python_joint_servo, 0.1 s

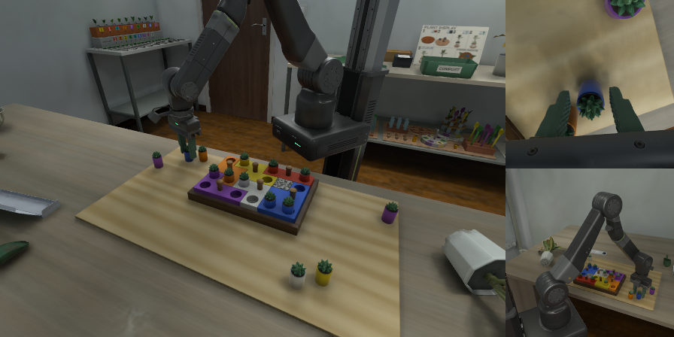R joints -3 48 91 0 41 -14, 547 -41 41, 0 0 -100, 29 -96 0, 44. Torso joints 416. Base. Camera 715 707 454, -40 -74 -54, -88 48 0
arm.servo_j([-0.050, 0.841, 1.590, 0.001, 0.711, -0.246])
arm.gripper.move(0.044)
torso.move(0.416)
base.move(0.000, 0.000, 0.000)

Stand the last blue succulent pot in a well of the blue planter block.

arm.gripper.move(0.027)
